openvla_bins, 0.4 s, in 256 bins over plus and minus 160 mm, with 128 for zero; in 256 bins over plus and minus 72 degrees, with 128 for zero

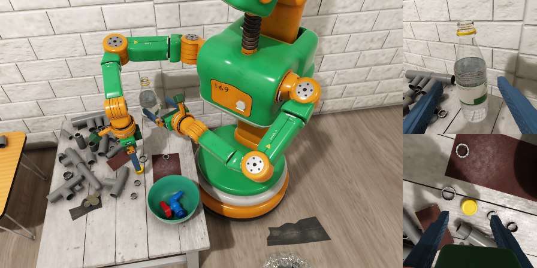R -210 80 963, 5 65 76, 33 70 -63, 60. L -149 -95 1024, -61 -39 69, 78 -47 42, 80. Camera 839, 0 -66 -75

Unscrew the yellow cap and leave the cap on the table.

127 112 109 128 128 128 193 143 136 109 128 128 128 255
